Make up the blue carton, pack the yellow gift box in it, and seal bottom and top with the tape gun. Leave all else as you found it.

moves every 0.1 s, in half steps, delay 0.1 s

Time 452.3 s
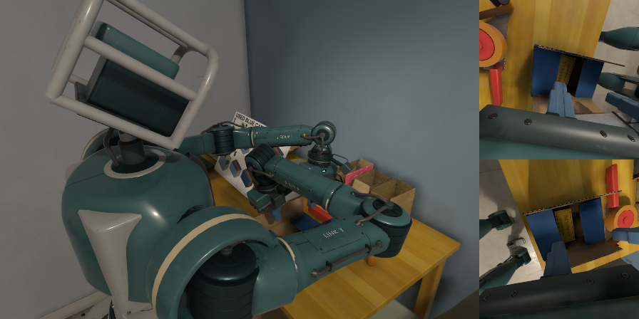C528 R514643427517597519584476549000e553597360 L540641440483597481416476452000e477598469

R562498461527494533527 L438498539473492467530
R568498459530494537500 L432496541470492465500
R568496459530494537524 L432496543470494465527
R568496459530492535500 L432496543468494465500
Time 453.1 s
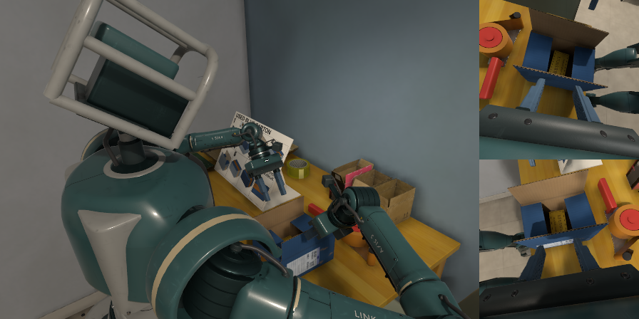C528 R538646412472579554587497550050e558609309 L515644455529580447414498449051e427611491

R502548502508498510500 L500548500492498490500
R498524500 L500524500496498496500
R498504500500500502500
R500500500
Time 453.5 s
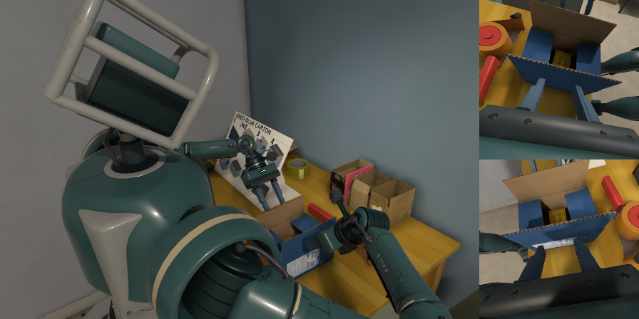C528 R538654412466574558586500551050e555614305 L515652455535574443414500449051e421616489

hold
hold
R487500515500504500500 L509500488500504500500
R475500527500508500500 L519500477500508500500
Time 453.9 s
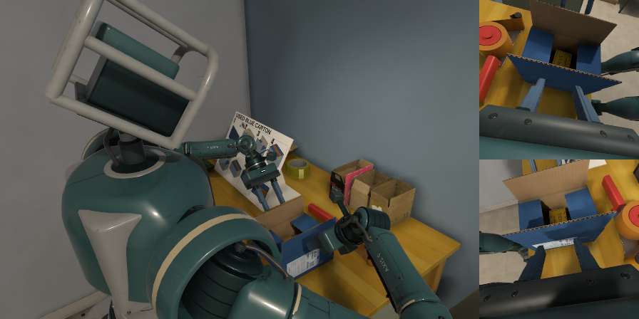C528 R538654412466574558586500551050e555614305 L515652455534574443414500449051e421616489

R477500529 L519502475500506500500
R483502527 L515502475
R487504525 L513504475
R487508523 L513508475
